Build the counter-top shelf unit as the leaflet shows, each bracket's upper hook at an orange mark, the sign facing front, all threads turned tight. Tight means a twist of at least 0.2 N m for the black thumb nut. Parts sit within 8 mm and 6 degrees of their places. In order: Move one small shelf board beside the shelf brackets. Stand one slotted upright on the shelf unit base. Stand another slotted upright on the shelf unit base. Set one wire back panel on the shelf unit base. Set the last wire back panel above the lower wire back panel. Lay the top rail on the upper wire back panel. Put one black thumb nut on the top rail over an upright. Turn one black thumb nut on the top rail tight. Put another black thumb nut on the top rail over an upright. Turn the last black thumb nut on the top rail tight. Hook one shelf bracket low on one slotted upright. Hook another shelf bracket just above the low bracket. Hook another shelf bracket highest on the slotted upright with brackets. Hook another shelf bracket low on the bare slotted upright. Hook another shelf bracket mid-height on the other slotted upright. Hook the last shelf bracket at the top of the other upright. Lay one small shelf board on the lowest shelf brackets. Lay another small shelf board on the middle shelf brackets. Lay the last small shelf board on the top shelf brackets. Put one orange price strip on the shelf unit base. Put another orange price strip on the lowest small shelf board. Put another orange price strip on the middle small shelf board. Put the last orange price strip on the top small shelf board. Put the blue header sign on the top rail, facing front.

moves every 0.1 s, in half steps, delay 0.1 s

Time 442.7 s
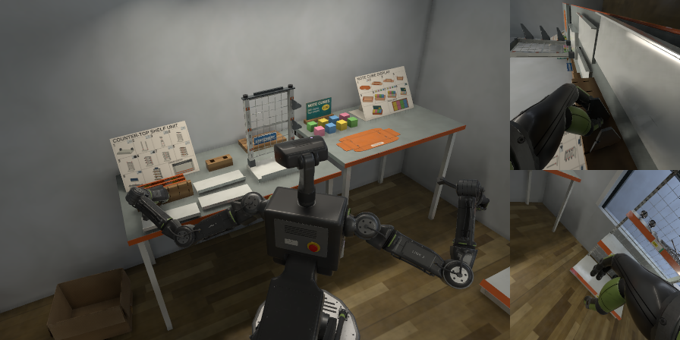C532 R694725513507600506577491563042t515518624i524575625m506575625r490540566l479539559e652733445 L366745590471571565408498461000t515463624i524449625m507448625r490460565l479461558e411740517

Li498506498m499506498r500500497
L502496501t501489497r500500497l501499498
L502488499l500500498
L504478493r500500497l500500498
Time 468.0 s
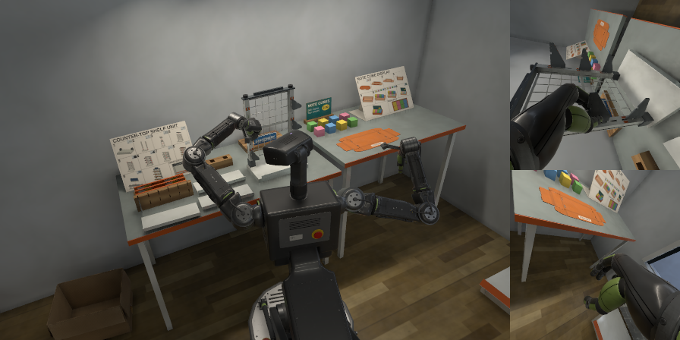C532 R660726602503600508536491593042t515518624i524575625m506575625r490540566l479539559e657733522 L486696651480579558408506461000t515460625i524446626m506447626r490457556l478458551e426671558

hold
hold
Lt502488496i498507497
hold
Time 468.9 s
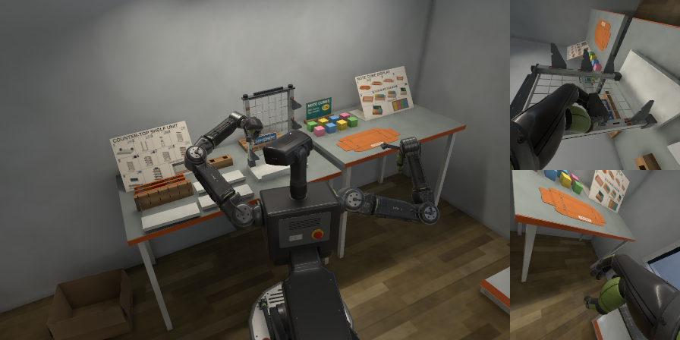C532 R660726602503600508536491593042t515518624i524575625m506575625r490540566l479539559e657733522 L485696652480579559408506461000t516460625i524447625m506447626r490457556l478458551e425671557

hold
hold
hold
L499502504497504503500
L498506507496510507500
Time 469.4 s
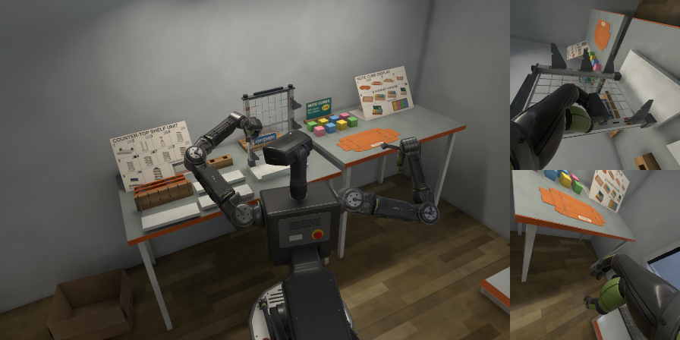C532 R660726602503600508536491593042t515518624i524575625m506575625r490540566l479539559e657733522 L485696651480579559408506461000t516460625i524447625m506447626r490457556l478458551e425671558

L498508513497512506500
L496506513497508503500
L494502508
hold
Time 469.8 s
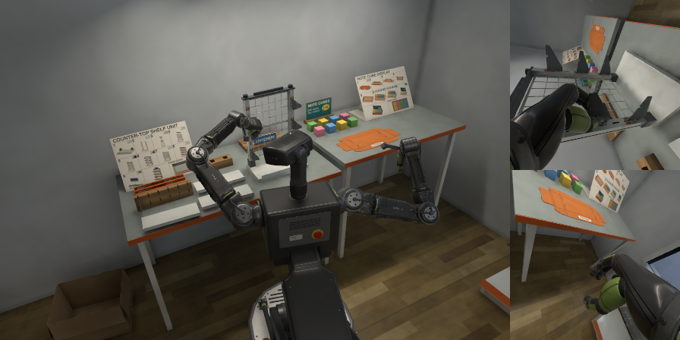C532 R660726602503600508536491593042t515518624i524575625m506575625r490540566l479539559e657733522 L485698654481580558406502467000t516460625i524447625m506447626r490457556l478458551e427673561

L499498499500502500500
hold
L497498500500500500500
hold
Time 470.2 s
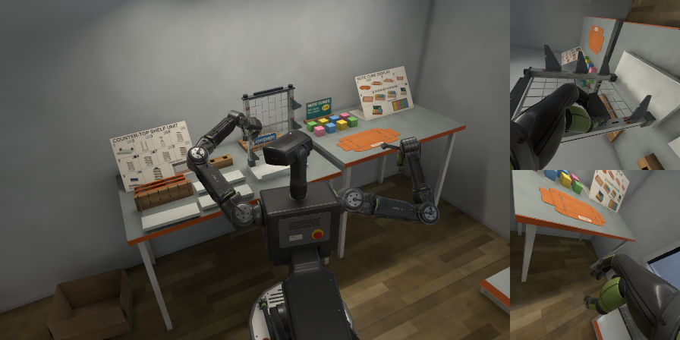C532 R660726602503600508536491593042t515518624i524575625m506575625r490540566l479539559e657733522 L485698654482580558405502468000t516460625i524447625m506447626r490457556l478458551e427674561

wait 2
L500496500
L500496503
L497496506500498503500
L496498504
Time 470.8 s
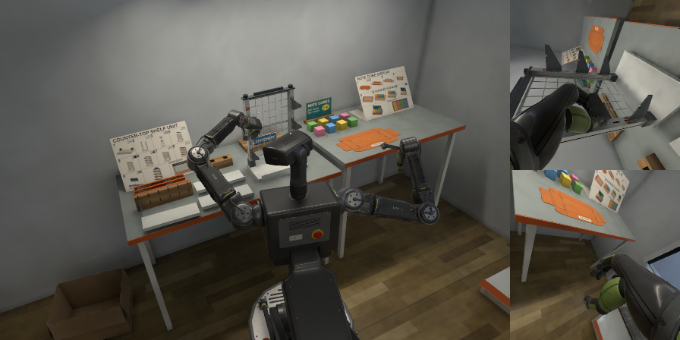C532 R660726602503600508536491593042t515518624i524575625m506575625r490540566l479539559e657733522 L485697655480579557406500467000t516460625i524446625m506447626r490457556l478458551e428673561

L497498503
L500498503
hold
L500498500
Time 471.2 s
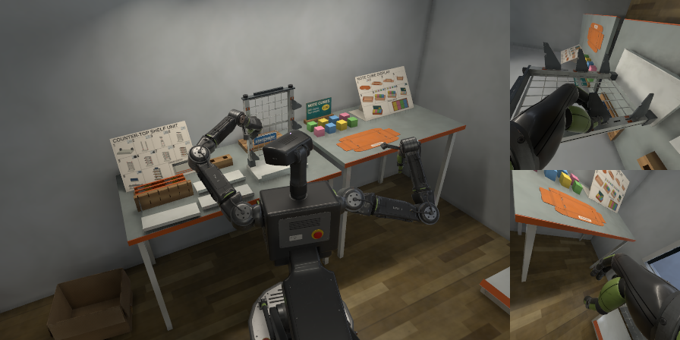C532 R660726602503600508536491593042t515518624i524575625m506575625r490540566l479539559e657733522 L485697656480579557406500467000t516460625i524446625m506448626r490457556l478458551e428673562

L496498499
L492498497
L489498497
L493498498499500499500
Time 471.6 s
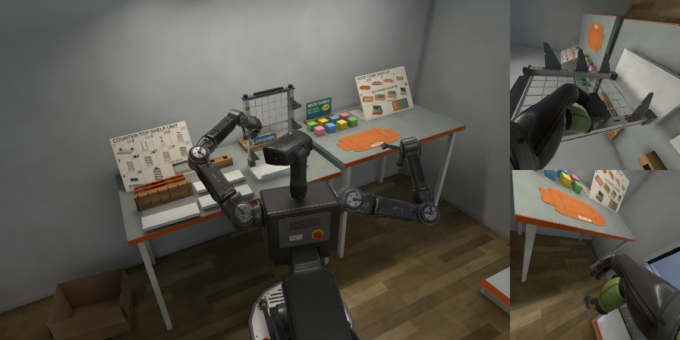C532 R660726602503600508536491593042t515518624i524575625m506575625r490540566l479539559e657733522 L484697655480579557406500467000t516460625i524447625m506447626r490457556l478458551e428673561

hold
L503498503499500499500t501487496i499505498e508494503
L504498504499500499500e510494504
Le506496503
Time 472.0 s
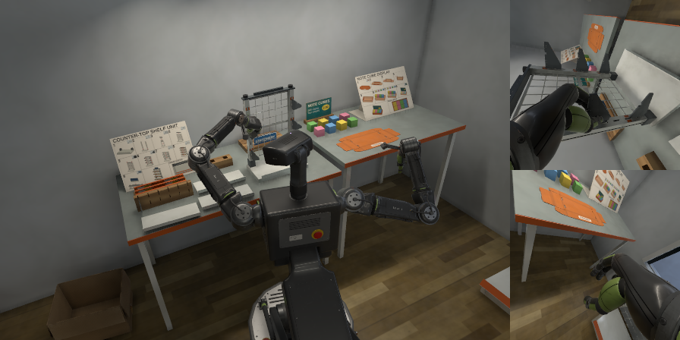C532 R660726602503600508536491593042t515518624i524575625m506575625r490540566l479539559e657733522 L484697656481580557406501467000t516460625i524446625m506447626r490457556l478458551e429673562

L497498500
L496500499503500503500
L496502499506500503500
L497502500508500503500
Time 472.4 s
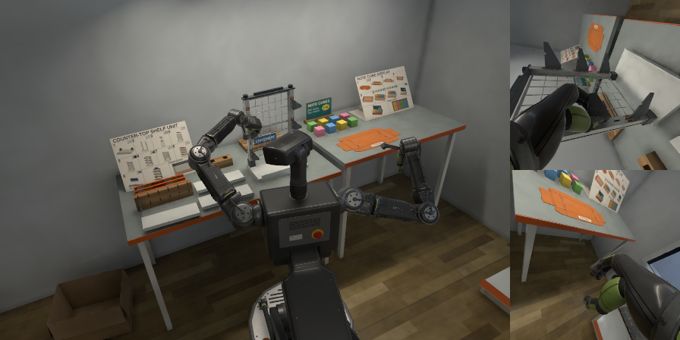C532 R660726602503600508536491593042t515518624i524575625m506575625r490540566l479539559e657733522 L484697656480578559406500467000t516460625i524446625m506447626r490457556l478458551e428673561

L496502501507500502500
L497502503504500501500
hold
L496502501501500501500
